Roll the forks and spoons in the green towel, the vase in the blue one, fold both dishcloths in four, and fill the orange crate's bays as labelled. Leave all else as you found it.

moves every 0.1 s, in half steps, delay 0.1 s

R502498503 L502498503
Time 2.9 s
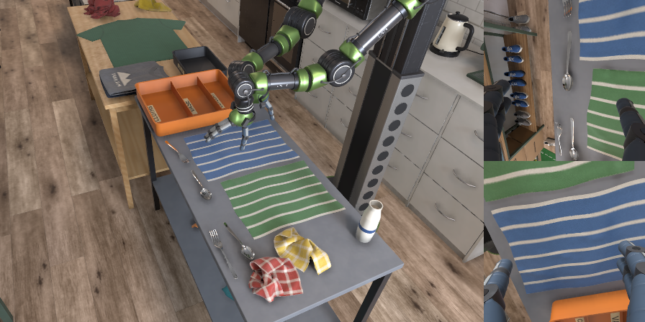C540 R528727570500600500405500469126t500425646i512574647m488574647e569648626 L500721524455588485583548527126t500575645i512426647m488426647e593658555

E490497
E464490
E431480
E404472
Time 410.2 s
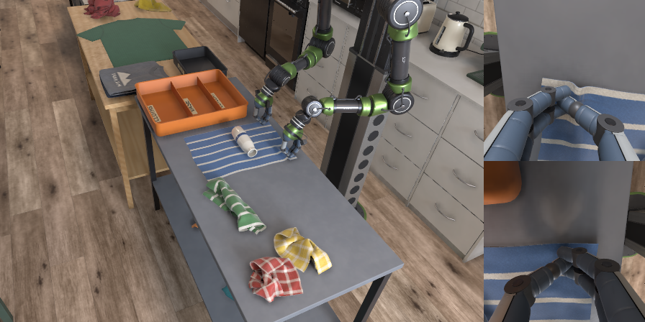C540 R540768628500600500590500543000t500500643i512500646m488501646e612703700 L567768569500600500410500457000t500500643i512499646m488499646e669703582

Rt500511494i500490495m500490495
Rt500523487i500480490m500481490
Rt500523486i500479489m500480489
hold
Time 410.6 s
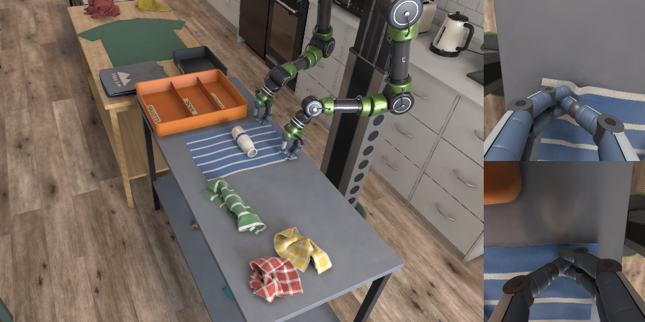C540 R540768628500600500590500543000t500500643i512501646m488501646e612703700 L567768569500600500410500457000t500500643i512499646m488499646e669703582

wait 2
Rt500494502i500505501m500504501
Rt500493502
Rt500507497i500493497m500494497
Rt500518490i500484492m500485492
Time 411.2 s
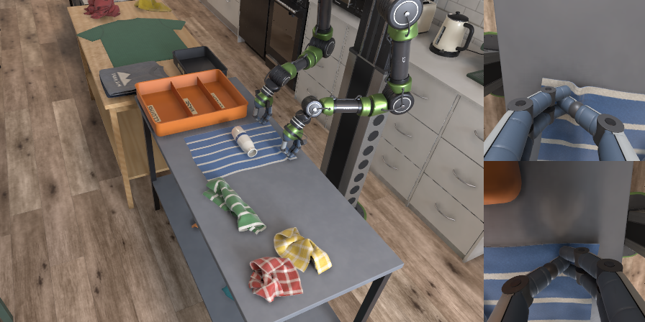C540 R540768628500600500590500543000t500497644i512503646m488503646e612703700 L567768569500600500410500457000t500500643i512499646m488499646e669703582

Rt500523486i500479489m500480489
hold
Rt500520487
Rm500482490
hold
Rt500494502i500504501m500503501
R500496500i500505501m500504501 L500496500
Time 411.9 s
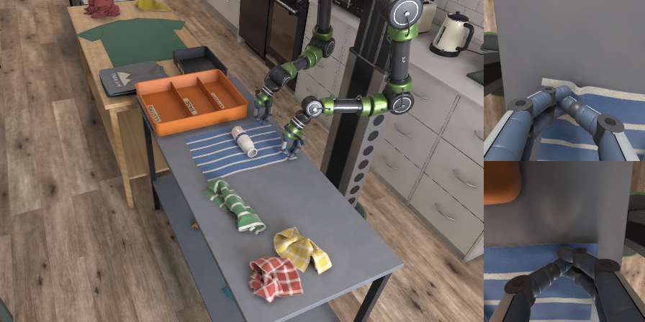C540 R540768628500600500590500543000t500501643i512500645m488500645e612703700 L567768569500600500410500457000t500500643i512499646m488499646e669703582

R503488499 L501488498
R503484499t500504498i500495498m500496498 L503482497t500481488i500516491m500516491
R503488499t500492501i500506500m500507500 L503486497t500498496i500500497m500501497
Rt500476503i500523502m500523502 Lt500521502i500479501m500479501
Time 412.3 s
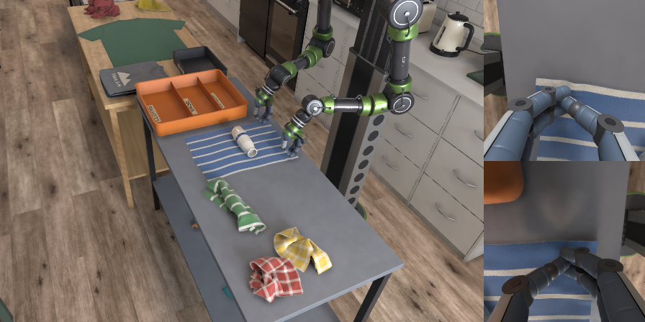C540 R541766628500600500590500543000t500499643i512502646m488503646e612703700 L568767569500600500410500457000t500500643i512499646m488499646e669703582

Rt500467502i500529501m500529501 Lt500533502i500472501m500473501
Rt500474501i500526500m500525500 Li500476502
Lt500518500i500483500m500482500
Ri500506499m500506499 Lt500507500i500491500
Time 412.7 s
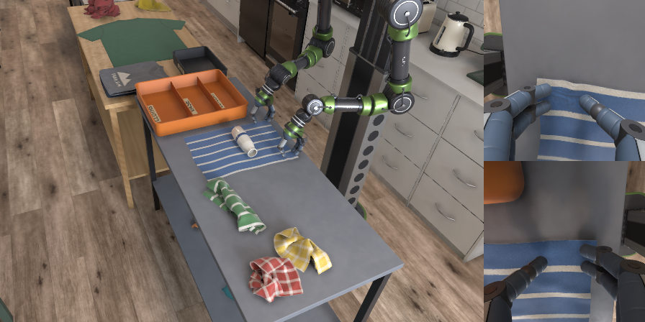C540 R541766627500600500590500543045t500468645i512530647m488530647e612703700 L568766568500600500410500457039t500530646i512474647m488474647e669703583

Rt500499500i500502500m500502500
hold
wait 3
R502500501
R502504501 L502504501
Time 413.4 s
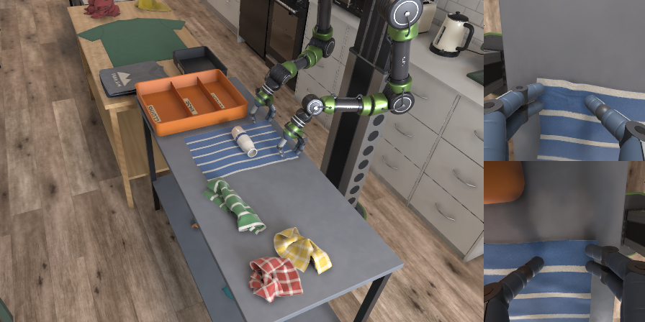C540 R541766627500600500590500543051t500466645i512533647m488534646e612703700 L568766568500600500410500457050t500534646i512467647m488467646e669703583

R502508501 L502508501
R502510501 L502510501
R500510500 L500510500
R500510500 L500510500
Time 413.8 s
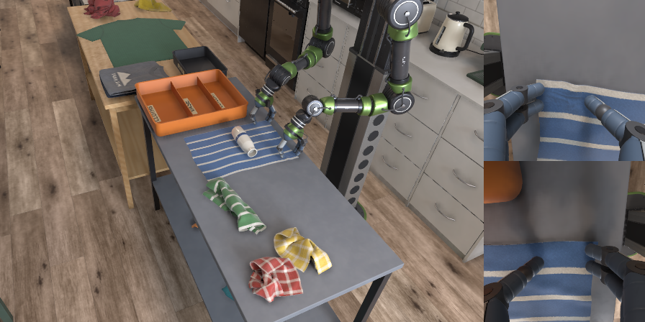C540 R541767628500600500590500543051t500466645i512533647m488534646e612703700 L568767569500600500410500457050t500534646i512467647m488467646e669703583

R500510500 L500510500
hold
Rm500499500
hold
